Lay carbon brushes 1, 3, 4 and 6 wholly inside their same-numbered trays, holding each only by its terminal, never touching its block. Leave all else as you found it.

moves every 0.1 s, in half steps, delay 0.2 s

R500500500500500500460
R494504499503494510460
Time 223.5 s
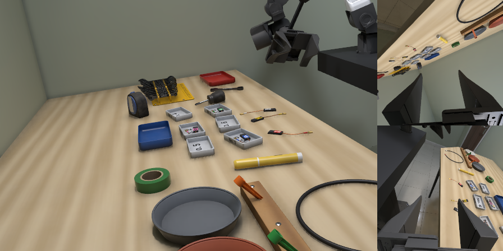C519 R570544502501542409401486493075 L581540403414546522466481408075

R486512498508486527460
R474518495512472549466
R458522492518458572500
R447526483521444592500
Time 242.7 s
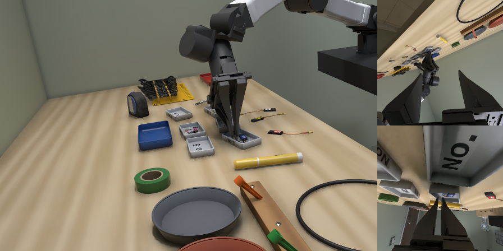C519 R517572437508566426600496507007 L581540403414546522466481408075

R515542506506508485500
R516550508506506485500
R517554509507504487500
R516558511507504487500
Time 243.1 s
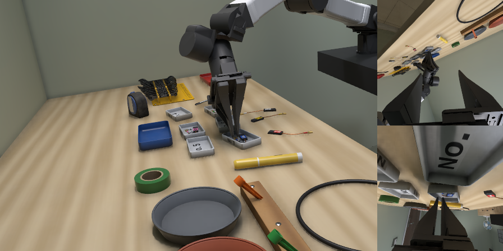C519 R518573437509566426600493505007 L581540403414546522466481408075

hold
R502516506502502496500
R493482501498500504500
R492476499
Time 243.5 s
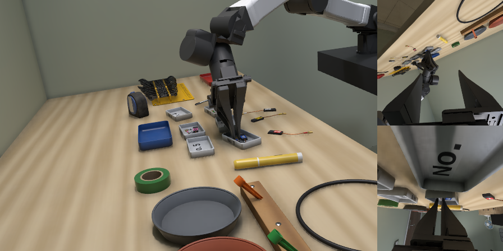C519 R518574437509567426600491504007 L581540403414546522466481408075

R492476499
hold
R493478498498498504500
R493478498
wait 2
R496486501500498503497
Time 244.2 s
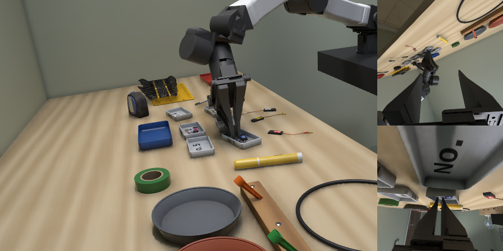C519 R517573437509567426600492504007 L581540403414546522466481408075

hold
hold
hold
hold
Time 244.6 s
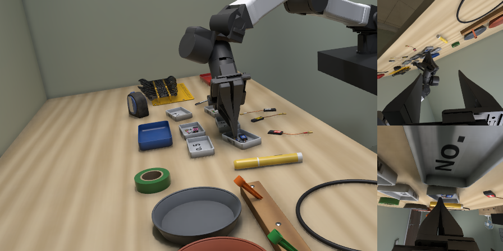C519 R517573437509567426600492504000 L581540403414546522466481408075

hold
R497488500500500503508
hold
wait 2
R501506504500500500500
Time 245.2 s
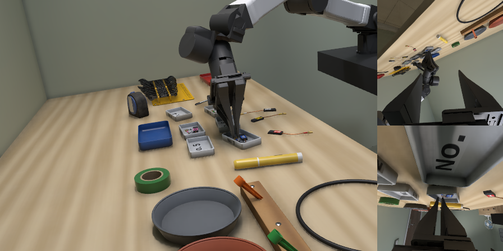C519 R517573437509567426600492504006 L581540403414546522466481408075

R507534509504500495500
R513552510507500492500
R513556510
R516560511507500492500
R516564511505500491500
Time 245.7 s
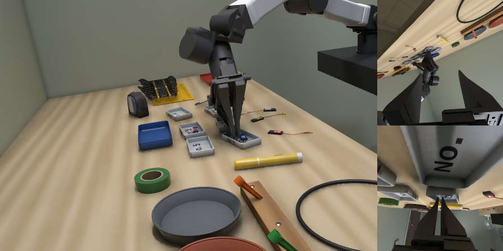C519 R518574437509567426600491504006 L581540403414546522466481408075

R516564511507500489500
R516566511
R519572511
R521578514509500488500
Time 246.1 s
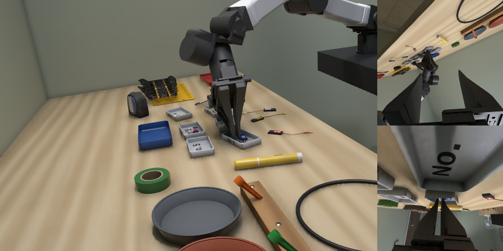C519 R518575437510567426599490504006 L581540403414546522466481408075

R522580516510500487500
hold
hold
hold
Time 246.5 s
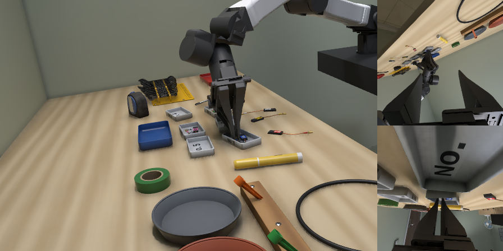C519 R518575437510566426599491505006 L581540403414546522466481408075

R523580520
R523580520512500486497
hold
hold
hold
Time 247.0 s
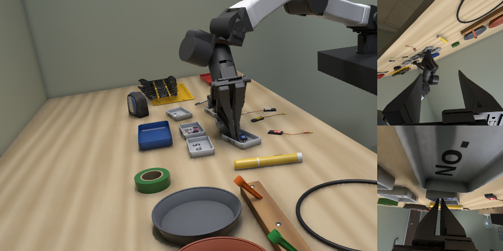C519 R518575436510565425599491505002 L581540403414546522466481408075

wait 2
R513522513508502497500
R503468508502500503500
R503446510498500504500
R508434517497498500500
R510412520497498500500
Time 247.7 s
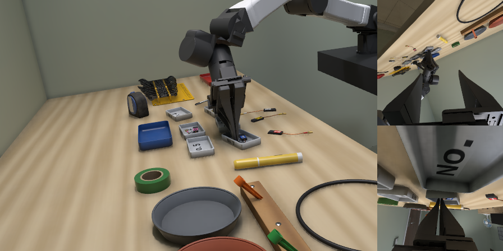C519 R518574436510565425599491505002 L581540403414546522466481408075

R510390520
R507374532500502503500
R502366544502506503500
R487374558502514503500
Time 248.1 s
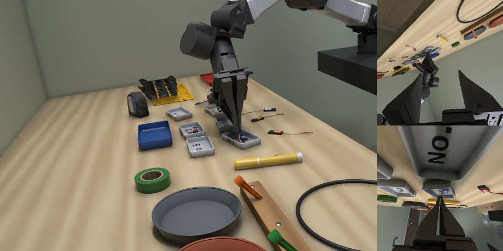C519 R519567438510566425599490505002 L581540403414546522466481408075

R471388573505522504500
R445408589505530506500
R423426603506540508500
R410442618508546507500
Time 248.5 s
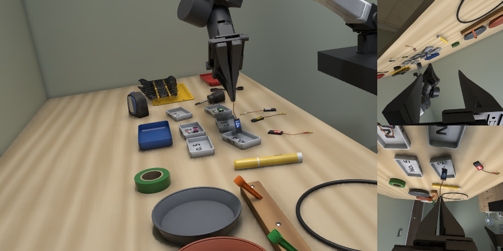C519 R516551444504565424600494500002 L581540403414546522466481408075

R408452632508550504500
R410458638508550504500
R415460642508550504500
R424462643508550504500
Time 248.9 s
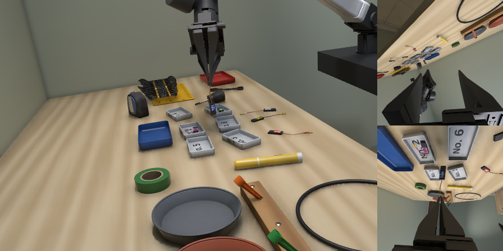C519 R504548461489567427598494480002 L581540403414546522466481408075

R431464642508550504500
R437468640508550504500
R441476639508548504500
R452512631509544498500
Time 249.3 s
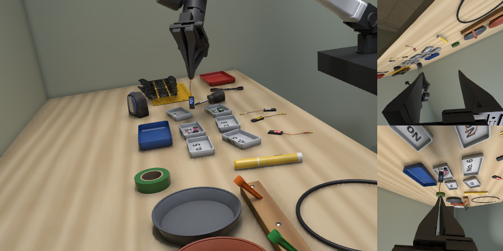C519 R494547481475571434591493458002 L581540403414546522466481408075

R463548622509540493500
R474552601508532491500
R479544577
R483532546502512499500
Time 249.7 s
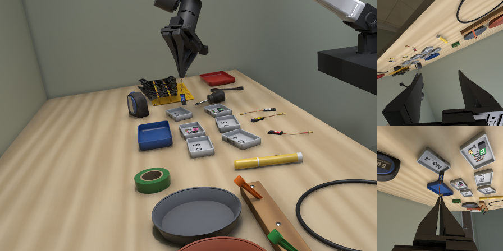C519 R489552499466574442581492442002 L581540403414546522466481408075

R487526523500504500500
R491506505500500503500
R493488498500500503500
R495484496
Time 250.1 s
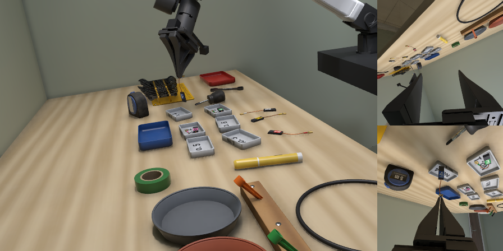C519 R487552504464574443579492439002 L581540403414546522466481408075

hold
R494484499
hold
hold
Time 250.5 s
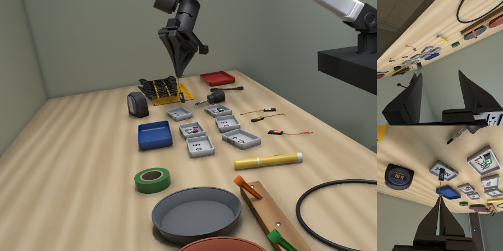C519 R487551504463574443579493439002 L581540403414546522466481408075

hold
hold
hold
hold
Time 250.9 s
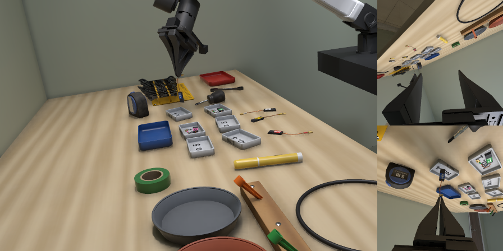C519 R487551504463574443579493439002 L581540403414546522466481408075

hold
R505512496501502494500
R508532494503502490500
R507538492503502488500
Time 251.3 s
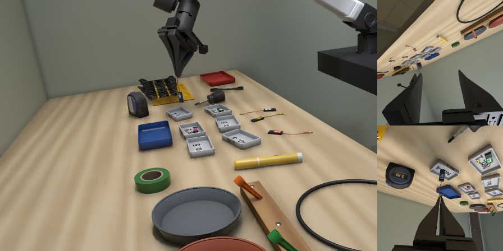C519 R487551504463574443579493439002 L581540403414546522466481408075

R502542493
R493548491502504493500
R487550487503504498500
R485544487501504502500
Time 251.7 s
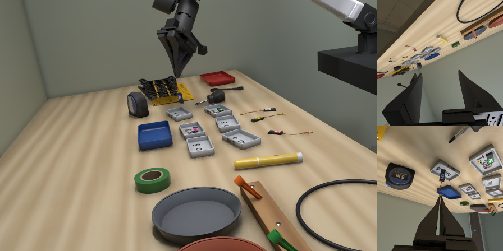C519 R486553503464574443579492439002 L581540403414546522466481408075

R477536487501506507500
R470520488500512513500
R469508489499524516500
R472506484501536514500
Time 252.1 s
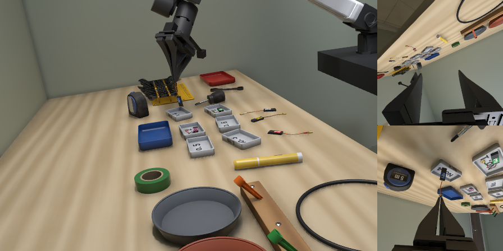C519 R484555502462573443578493438002 L581540403414546522466481408075

R473496475501548514500
R472476464499558518500
R470464458498562520500
R474468457496564518500
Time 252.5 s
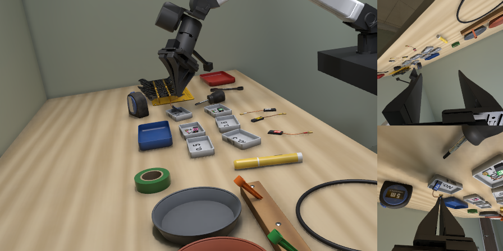C519 R486566500456575451568492427002 L581540403414546522466481408075

R481484462497566515500
R491526472499562506500
R498562478502558499500
R498564478502548499500
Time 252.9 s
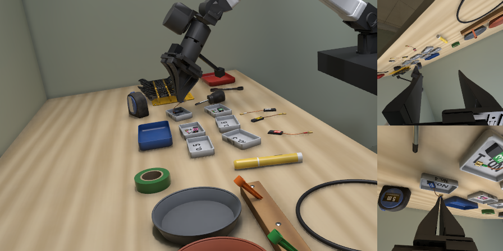C519 R486568493445575464548493413002 L581540403414546522466481408075

R496564478502536499500
R502572483
R510574490504514495500
R510562497504508495500
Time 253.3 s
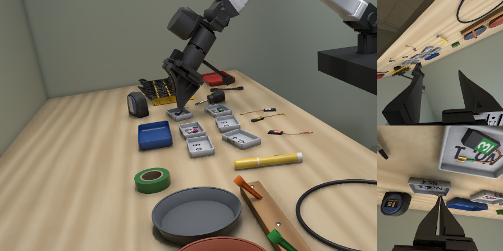C519 R486572489439574473533493406002 L581540403414546522466481408075

R506548501502504496500
R507542502
hold
hold
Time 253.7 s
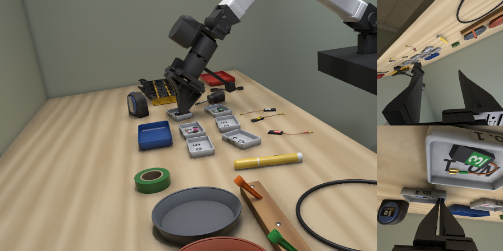C519 R486576489439575474532493405002 L581540403414546522466481408075

R511542504
hold
R511542504
R511538504502502496507
R506518501500502497500
R502500499500500500500
R500494497
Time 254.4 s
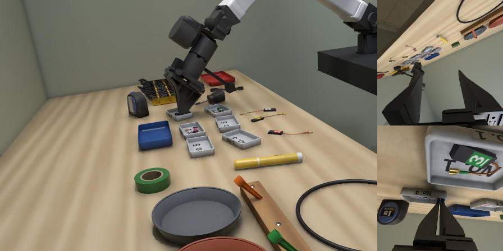C519 R486576489439575474532493405008 L581540403414546522466481408075

hold
hold
hold
hold
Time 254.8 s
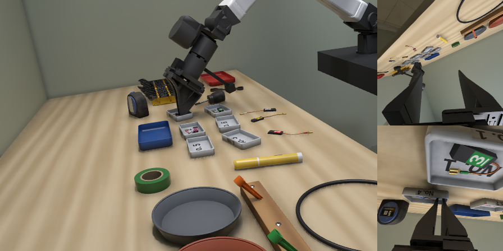C519 R486575489439575474532493406008 L581540403414546522466481408075

hold
hold
hold
R499468498500500503500
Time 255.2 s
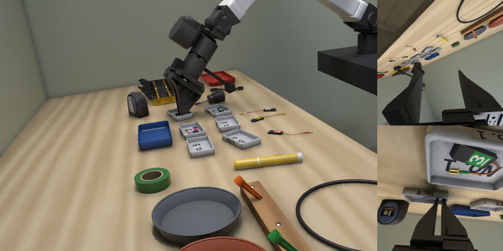C519 R486575489439575474532493406008 L581540403414546522466481408075

R498444497
R503424488500492503500
R513412475500482500500
R518422455503462498500
R520436434504438499500
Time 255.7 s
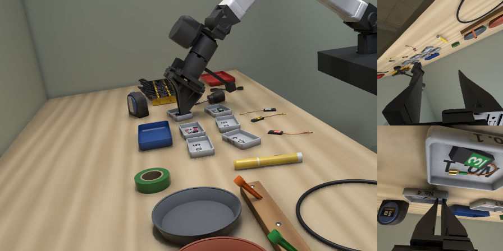C519 R487574489441576474532493406008 L581540403414546522466481408075

R520450401501408504500
R525470379500386510500
R533498363497372515500
R546534363497370515500
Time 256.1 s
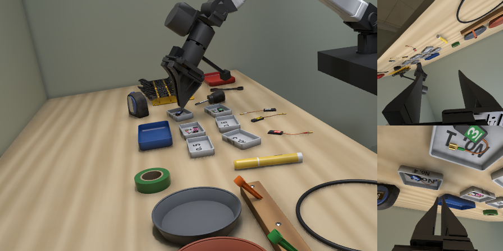C519 R486563480446574459558497418008 L581540403414546522466481408075

R558566379497386510500
R560578401498406504500
R549574429
R536566455499460496500
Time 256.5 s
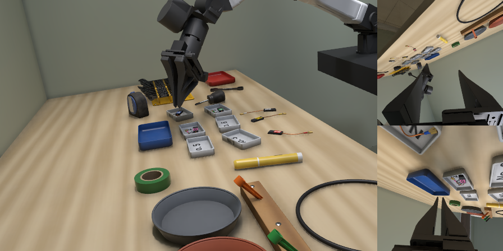C519 R488565462466568435590504457008 L581540403414546522466481408075

R527554476501478494500
R518542491502488493500
R506516498500494497500
R494490499497496502500
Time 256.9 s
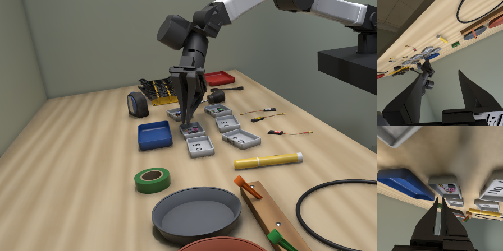C519 R491571458475569432595504470008 L581540403414546522466481408075

R493484501
R494486499
R495486496497496502500
hold
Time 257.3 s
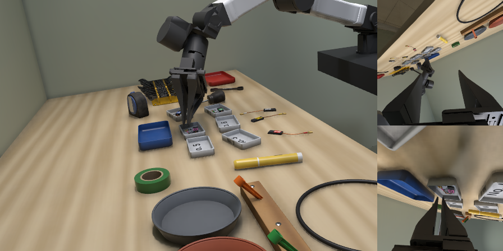C519 R491571459475569432595505470008 L581540403414546522466481408075

hold
R507526502502494499500
R511552507506492498500
R515564509506492495500
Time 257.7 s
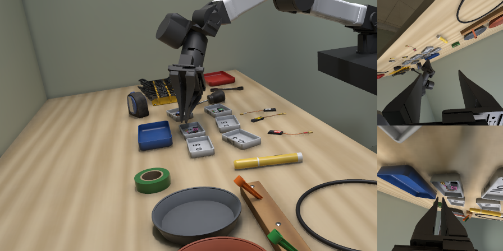C519 R489569458474568431595506470008 L581540403414546522466481408075

R516570511508492494500
R519576511507494489500
R520574510
R519566508
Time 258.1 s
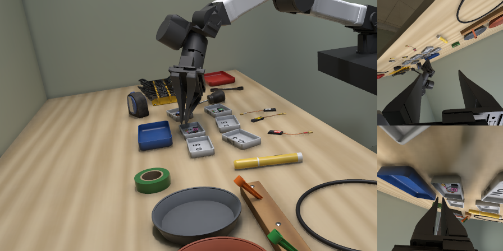C519 R490572459475569432596508472008 L581540403414546522466481408075

R516554508504498492500
R516556508505498491500
R517560509
R517564509
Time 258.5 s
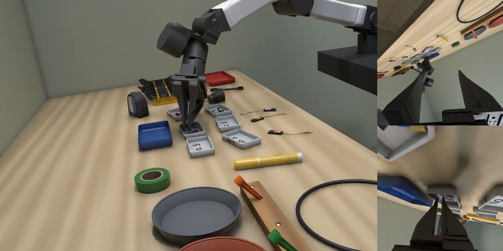C519 R491575459476570432596506473008 L581540403414546522466481408075

R517564509505498491500
R517566509
hold
hold
R517564509504498489497
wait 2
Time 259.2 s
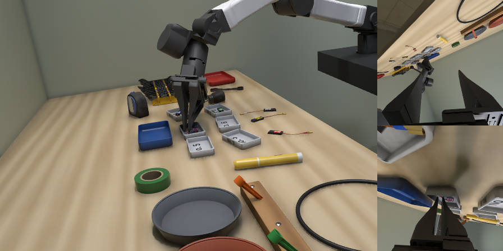C519 R491575459477570432596506473004 L581540403414546522466481408075

R520564510507498489500
R520564510
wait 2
R506506505503498498500
R498456501499498506500
R501438504498498504500
R509426511498498501500
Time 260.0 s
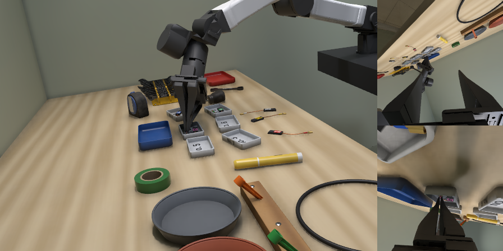C519 R491575458476569432596506473002 L581540403414546522466481408075

R517404515
R521380517499500498500
R526362518502512499500
R528354516503528498500
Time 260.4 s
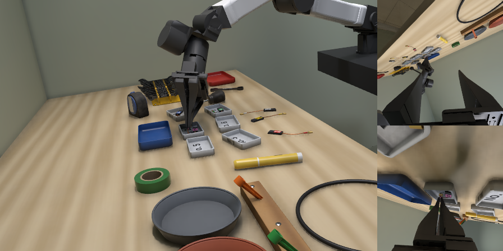C519 R492570460477570432596505473002 L581540403414546522466481408075

R530358519502550496500
R531370524501570494500
R542398528498588491500
R556424527495598491500
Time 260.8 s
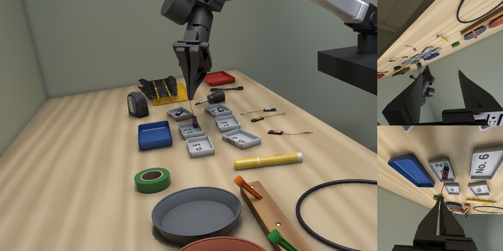C519 R497552463470571437592503460002 L581540403414546522466481408075

R570454529495594491500
R575476531494584492500
R568490528496566495500
R555498525496550498500
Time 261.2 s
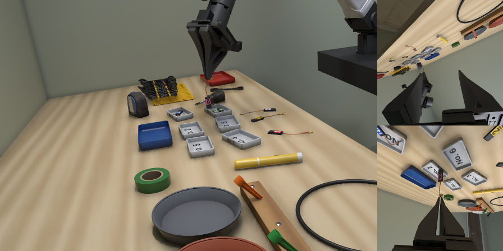C519 R510547467456576452571496429002 L581540403414546522466481408075

R538496519497532502500
R521490511496518505500
R505488506498510507500
R495486504499504506500
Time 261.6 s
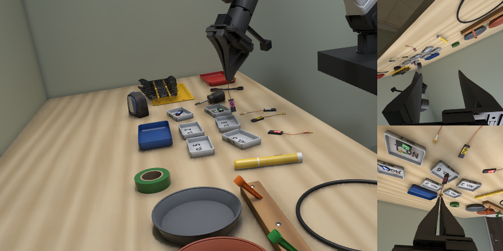C519 R519552471454580461557493418002 L581540403414546522466481408075

R491484502
hold
hold
hold
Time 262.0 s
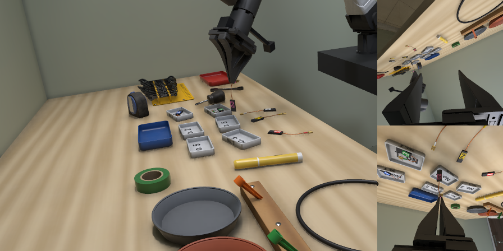C519 R520553472454580462556493418002 L581540403414546522466481408075

hold
hold
hold
hold
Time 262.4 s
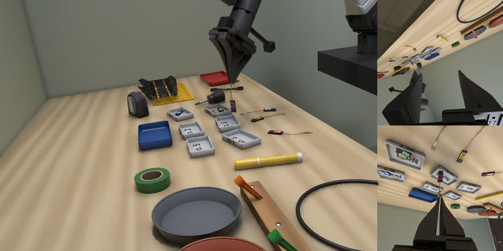C519 R520553472454580462556493418002 L581540403414546522466481408075

hold
hold
hold
hold
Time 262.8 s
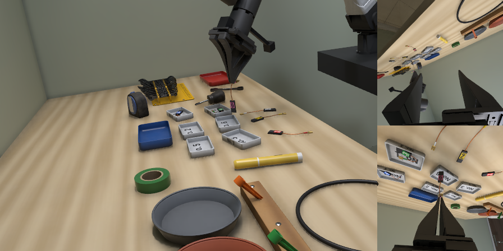C519 R520553472454580462556493418002 L581540403414546522466481408075

hold
hold
hold
hold
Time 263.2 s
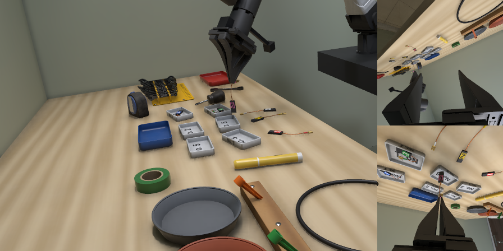C519 R520553472454580462556493418002 L581540403414546522466481408075

R488492491496504505500
R482498483
R478502479
R476504478495506506500
R480516480496506505500
R486532485498506504500
R490542487
R491552489500508503500
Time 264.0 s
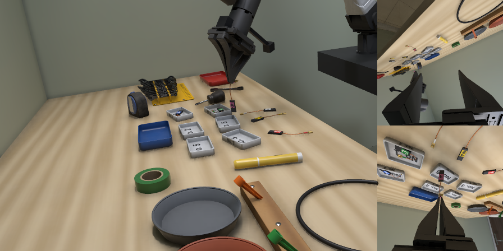C519 R519553471453579461555493417002 L581540403414546522466481408075

R494564492501514502500
R497572492503524498500
R491568485503536498500
R483558475502550499500
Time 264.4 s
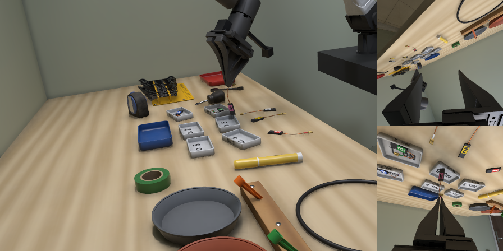C519 R517556469450578461554492416002 L581540403414546522466481408075

R489556473503558498500
R491552472506564498500
R490544470507564499500
R490544475507564499500
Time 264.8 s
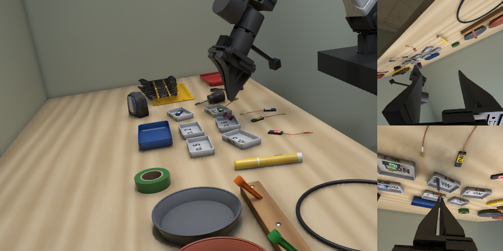C519 R518565467448580472538493408002 L581540403414546522466481408075

R490548477509562498500
R489552483508558497500
R487552483508548497500
R488552484506536498500
